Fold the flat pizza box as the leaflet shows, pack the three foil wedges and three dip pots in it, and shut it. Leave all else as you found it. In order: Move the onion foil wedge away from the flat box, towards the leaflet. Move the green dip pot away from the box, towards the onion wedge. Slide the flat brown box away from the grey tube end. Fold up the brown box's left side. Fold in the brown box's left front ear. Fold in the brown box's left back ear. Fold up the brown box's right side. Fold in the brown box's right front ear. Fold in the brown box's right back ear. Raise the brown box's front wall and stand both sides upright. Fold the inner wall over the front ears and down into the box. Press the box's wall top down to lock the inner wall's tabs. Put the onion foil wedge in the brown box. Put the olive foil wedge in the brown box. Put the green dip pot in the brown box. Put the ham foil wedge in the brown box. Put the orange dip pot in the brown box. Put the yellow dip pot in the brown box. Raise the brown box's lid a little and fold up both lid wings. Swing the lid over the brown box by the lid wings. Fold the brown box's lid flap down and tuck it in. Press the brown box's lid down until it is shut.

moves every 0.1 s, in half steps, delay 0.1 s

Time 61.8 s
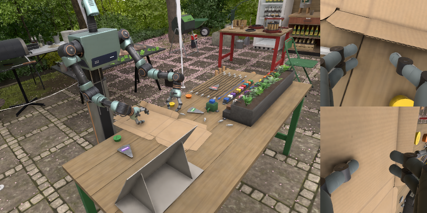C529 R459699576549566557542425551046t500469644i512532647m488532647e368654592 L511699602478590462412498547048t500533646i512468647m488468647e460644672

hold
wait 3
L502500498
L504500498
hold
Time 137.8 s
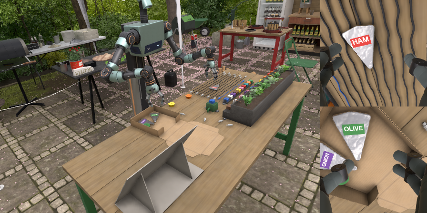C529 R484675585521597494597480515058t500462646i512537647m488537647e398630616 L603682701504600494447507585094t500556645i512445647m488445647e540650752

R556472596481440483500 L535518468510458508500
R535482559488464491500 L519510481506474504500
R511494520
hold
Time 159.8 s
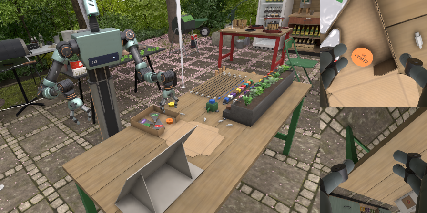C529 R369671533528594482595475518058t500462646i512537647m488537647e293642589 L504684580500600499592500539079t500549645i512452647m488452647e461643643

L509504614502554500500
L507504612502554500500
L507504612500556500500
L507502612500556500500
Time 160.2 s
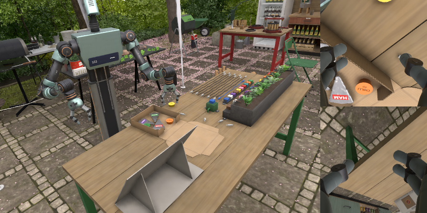C529 R369671533528594482595475518058t500462646i512537647m488537647e293642589 L507685605500600499600500499080t500549645i512452647m488452647e465651666

L509502614502554500500
L507502608502552502500
L503502564500530502500
L501500522
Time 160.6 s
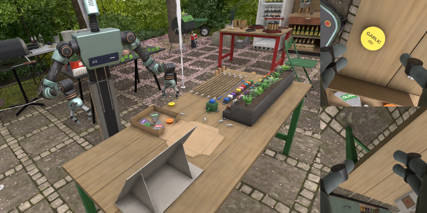C529 R369671534528594482595475518058t500462646i512537647m488537647e293642589 L509686628500600500592500461080t500549645i512452647m488452647e474647695

hold
L498498498500500500500
hold
L498500502t500495500i500504500m500504500
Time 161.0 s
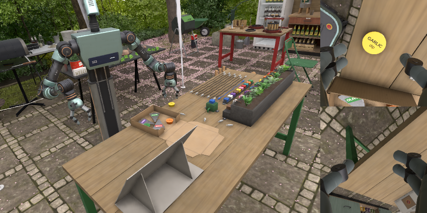C529 R369671533528594482595475518058t500462646i512537647m488537647e293642589 L509686628500600500591500459080t500549645i512452647m488452647e475645699

L500514502t500494500i500505500m500505500
L500528502
L500542500i500505500m500505500
L500548500t500496500i500505500m500505500
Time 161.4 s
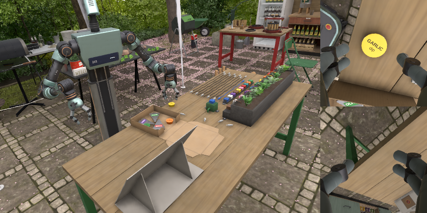C529 R369671534528594482595475518058t500462646i512537647m488537647e293642589 L509691629500600500591500459070t500544645i512456647m488456647e474646699

L498548502t500496500i500505500m500505500
L498542502t500496500i500505500m500505500
L498530502t500495500i500505500m500505500
L500518502t500495500i500505500m500505500
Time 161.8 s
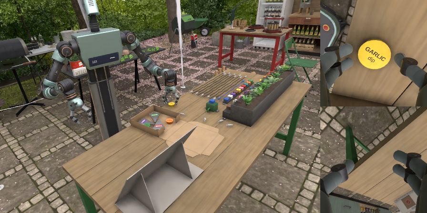C529 R369671533528594482595475518058t500462646i512537647m488537647e293642589 L509701629500600500591500459061t500540645i512462647m488461647e469649697

L500510500t500495500i500505500m500505500
L500506500t500495500i500505500m500505500
Lt500495500i500505500m500505500
Lt500495500i500505500m500505500
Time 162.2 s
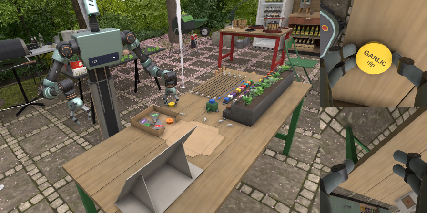C529 R369671533528594482595475518058t500462646i512537647m488537647e293642589 L509703628500600500591500459050t500534646i512467647m488467647e468649697

Lt500495500i500505500m500505500
Lt500499500i500505500m500505500
Lt500497499i500502499m500502499
Lt500493498i500504499m500504499
Lt500489497i500505498m500505498
Lt500490498i500506499m500506499
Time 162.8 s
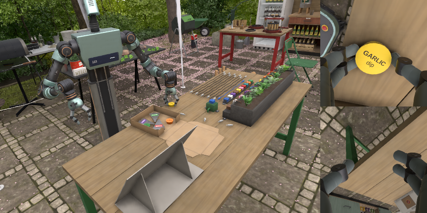C529 R369671533528594482595475518058t500462646i512537647m488537647e293642589 L509703628500600500591500459044t500532645i512471647m488470647e468649697

Li500507498m500507498
L498494502i500507499m500507499
L498468502
L498436502
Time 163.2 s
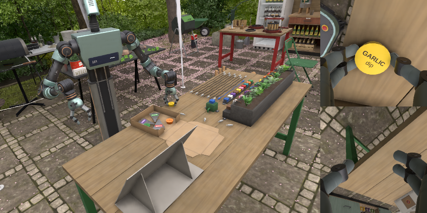C529 R369671533528594482595475518058t500462646i512537647m488537647e293642589 L509702629500600500591500459042t500530645i512471646m488470646e468649697

L500420496
L497422488500502502500
L490444462498502506500
L485466433494502508500
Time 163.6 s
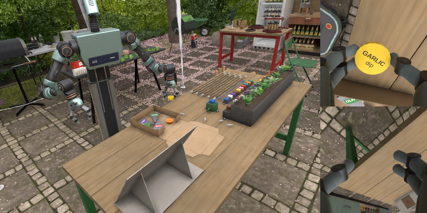C529 R369671534528594482595475518058t500462646i512537647m488537647e293642589 L508686626500600499591500459042t500530645i512471647m488471647e474646697

L480486409496504506500
L476500397500506502500
L471506387504506496500
L473506391506504492500
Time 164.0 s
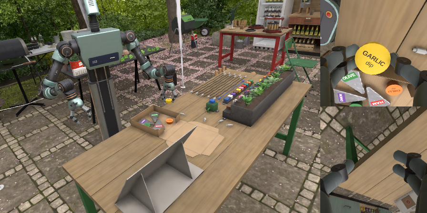C529 R369671533528594482595475518058t500462646i512537647m488537647e293642589 L504685606496600498590503456042t500530645i512471647m488471647e468651674

L473506391504504492500
L475504395502506496500
L485502435500504498500
L495498478
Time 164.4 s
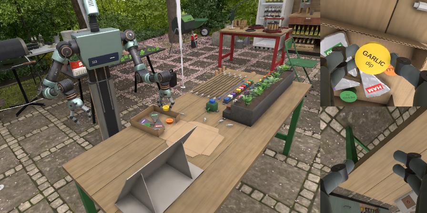C529 R369671533528594482595475518058t500462646i512537647m488537647e293642589 L498686582499600501588501452042t500530645i512471647m488471647e457648649

hold
L500498506
hold
hold
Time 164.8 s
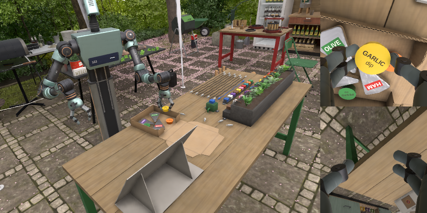C529 R369671534528594482595475518058t500462646i512537647m488537647e293642589 L497686582500600501588501452042t500530645i512471647m488471647e456647646

L502534500498498500500
L502564500
L500558502
L500540502
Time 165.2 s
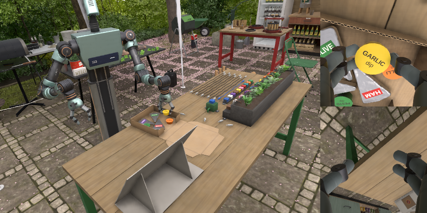C529 R369671533528594482595475518058t500462646i512537647m488537647e293642589 L498695581500600500588500453042t500530645i512471647m488471647e455647647

L500532502
L500528502
L500516502
hold
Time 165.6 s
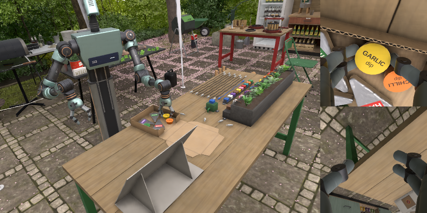C529 R369671533528594482595475518058t500462646i512537647m488537647e293642589 L498702581500600500588500453042t500530645i512471647m488471647e455648648

hold
L498498502t500494499i500505499m500505499
L498498502498500498500t500498500i500502500m500502500
L498494502t500501500i500499500m500499500
R502498502 L498482504t500502500i500498500m500498500
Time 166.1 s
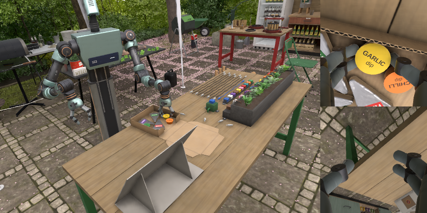C529 R369671533528594482595475518058t500462646i512537647m488537647e293642589 L498702581501600499588499453043t500531646i512471647m488470647e454648648

R520504497504498496500 L500452502t500503500i500496500m500496500
R540508492506496490500 L498426502500498502500t500504500i500496500m500496500
R548510490507494488500 L492424498498488506500t500506500i500493500m500494500
R548510490508494490500 L482438495498476510500i500495500
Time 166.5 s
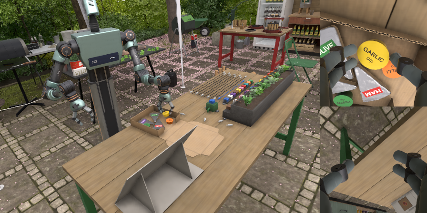C529 R373672532532594485594471519058t500462646i512537647m488537647e299646590 L497693581500600499589499454049t500534646i512468647m488467647e455648648

R550510490508494490500 L468458491497460518500
R550510490508494490500 L455476486493446526500
R548510490507496488500 L449488484495436530500
R548510492505496488500 L445492484497432534500
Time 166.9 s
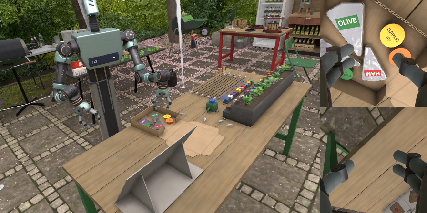C529 R385675529541591493590461521058t500462646i512537647m488537647e312651589 L489683578486599493598513486058t500538645i512463647m488463647e456647647

R548510490506494490500 L443492482500432536500
R548510490508494490500 L445494482504432538500
R548510490507496488500 L445494482508436540500
R548512490507496488500 L445494482510436542500
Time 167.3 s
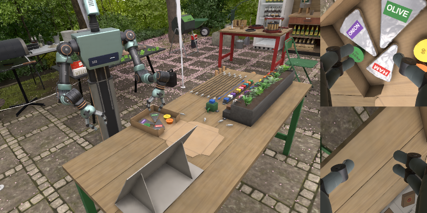C529 R396678527548588500585453522058t500462646i512537647m488537647e322653588 L476682574466592483586538535058t500538645i512463647m488463647e455648649

R548512490507494488500 L443494482514438545500
R548510490507494488500 L443494482518440547500
R546510490506496490500 L445494482520442545500
R548510490506496490500 L445496482522446547500
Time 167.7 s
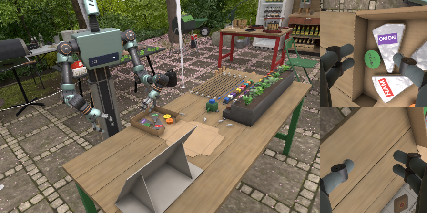C529 R407681524556582507580444522058t500462646i512537647m488537647e331652585 L464680570447580473544553572058t500538645i512463647m488463647e453650651

R548510490508496490500 L445496482526448549500
R546510490508496490500 L445494482528452551500
R548510490505496488500 L445494482530454553500
R548512490505494488500 L443496482532456555500
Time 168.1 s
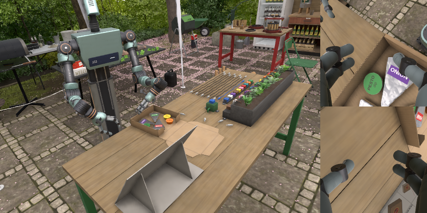C529 R418683521562577514574436522058t500462646i512537647m488537647e340650582 L451679565432564465494543590058t500538645i512463647m488463647e449652652

R548510490507494488500 L443496482534460555500
R548510488507496488500 L443496482538464556500
R548512488506496490500 L443494480539468558500
R544510490506496490500 L447496484536470554500
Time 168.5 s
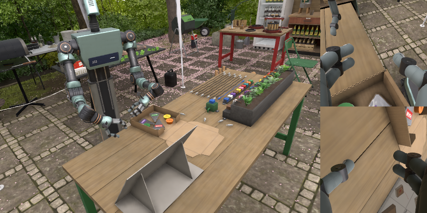C529 R429686518568570520567429521058t500462646i512537647m488537647e348646576 L438678561420544458456505590058t500538645i512463647m488463647e444653653

R526504495 L468496491523482533500
L490496498506494510500
R500496504500500500500
hold
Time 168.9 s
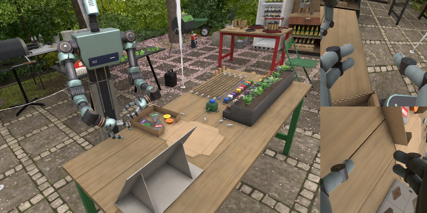C529 R434688517571567523564426520058t500462646i512537647m488537647e353642573 L432678559417534455447483583058t500538645i512463647m488463647e440653654

R500498502
B507499506
B518497516
B530494526
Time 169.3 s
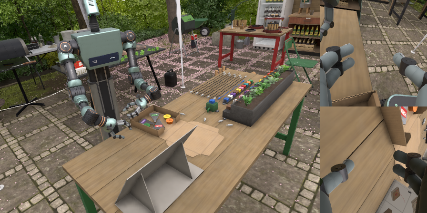C529 R436687517570567524563426521058t500462646i512537647m488537647e354642572 L434677558418534453446484583058t500538645i512463647m488463647e440654653

B541493535
B549492542
L502500500 B554492547
B556491549
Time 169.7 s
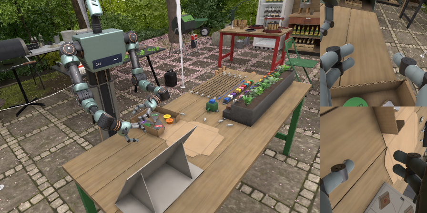C529 R461688507567567532561426528058t500462646i512537647m488537647e371642555 L454678548424534445437483576058t500538645i512463647m488463647e449653645

B556491548
B552492546
B544494539
B535495531
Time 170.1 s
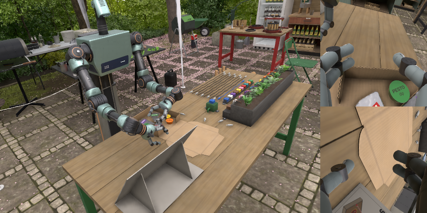C529 R493688499562567541556426536058t500462646i512537647m488537647e397642534 L481678539433534434427483566058t500538645i512463647m488463647e461654634

B524496521
B510498510
hold
hold
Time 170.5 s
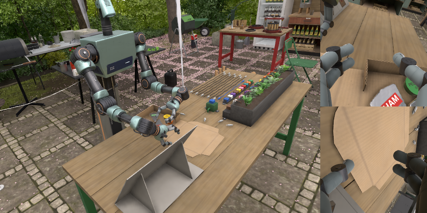C529 R506688498559567544554426540058t500462646i512537647m488537647e411643525 L491678537436534431424483562058t500538645i512463647m488463647e467654630

hold
hold
hold
hold
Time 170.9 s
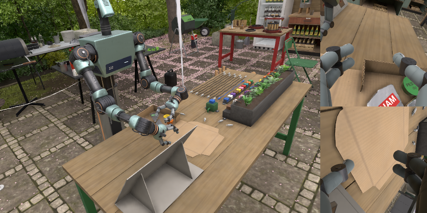C529 R505688499560567544554426539058t500462646i512537647m488537647e411642526 L490678538436534431424483562058t500538645i512463647m488463647e467654630

hold
hold
hold
L502530492508502494500
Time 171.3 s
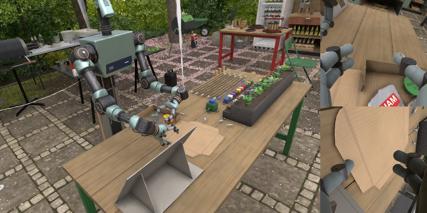C529 R505688498560567544554426539058t500462646i512537647m488537647e411642525 L491677538436534431424483562058t500538645i512463647m488463647e467654630

L505558486514502489500
L504540490510500494500
L500512498504500498500
hold
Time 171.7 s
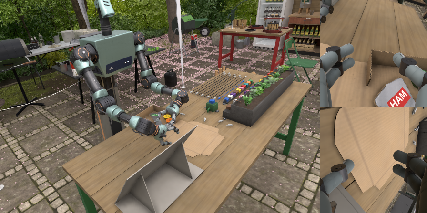C529 R505688498559567544554426539058t500462646i512537647m488537647e411642525 L491686535437541434423483562058t500538645i512463647m488463647e469652627

hold
hold
hold
L498514504t500495500i500505500m500505500
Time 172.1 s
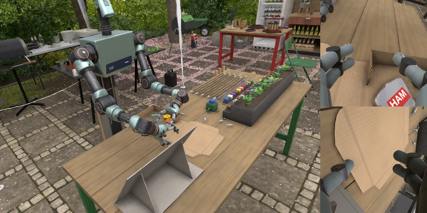C529 R505688498560567544554426539058t500462646i512537647m488537647e411642525 L491686535437541434423483562058t500538645i512463647m488463647e469652627

R498500502 L498530506
R498512500 L498532506t500495500i500505500m500505500
R498524500 L498528504t500495500i500505500m500505500
R498526498500502500500 L498526502t500495500i500505500m500505500
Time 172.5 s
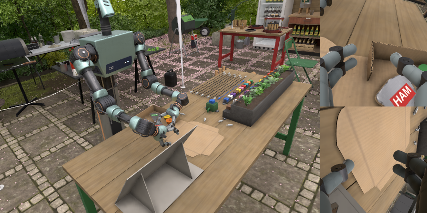C529 R505690498559567544554426540058t500462646i512537647m488537647e411642525 L491692536437541434423483562049t500534646i512467647m488467647e470652627

R498524500 L498524502t500495500i500505500m500505500
R498518500 L498516502t500495500i500505500m500505500
R500512502 L498506502t500495500i500505500m500505500
R500508502 L500502502t500495500i500505500m500505500
